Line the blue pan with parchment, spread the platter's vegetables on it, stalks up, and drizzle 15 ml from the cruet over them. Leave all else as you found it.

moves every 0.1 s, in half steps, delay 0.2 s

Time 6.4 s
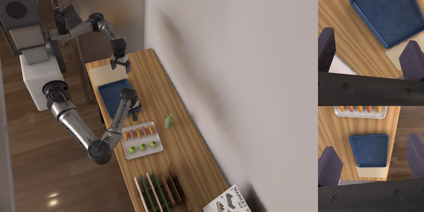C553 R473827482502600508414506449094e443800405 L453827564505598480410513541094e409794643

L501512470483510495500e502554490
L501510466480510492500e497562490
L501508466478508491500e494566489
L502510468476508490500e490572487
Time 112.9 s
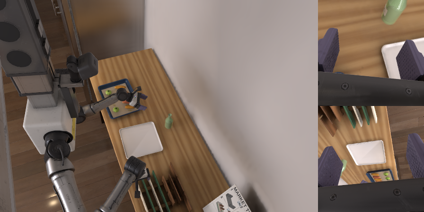C553 R487827383504600507404506472094e439800315 L495889547588547498497500400085e380886518

hold
hold
hold
hold
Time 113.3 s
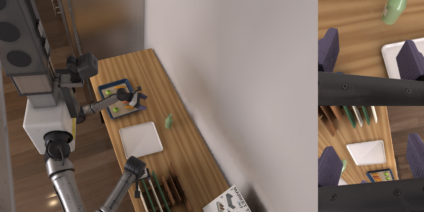C553 R487827383504600507404506472094e439800315 L495889547588547498497500400085e380886518

hold
hold
hold
hold
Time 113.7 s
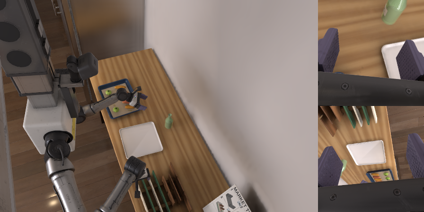C553 R487827383504600507404506472094e439800315 L495889547588547498497500400085e380886518

hold
hold
hold
hold
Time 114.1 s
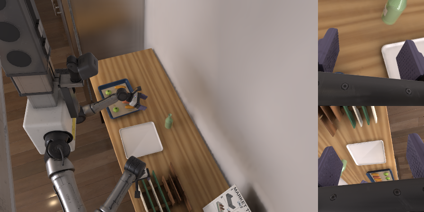C553 R487827383504600507404506472094e439800315 L495889547588547498497500400085e380886518

hold
hold
hold
hold
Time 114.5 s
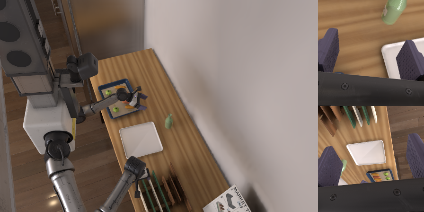C553 R487827383504600507404506472094e439800315 L495889547588547498497500400085e380886518

done
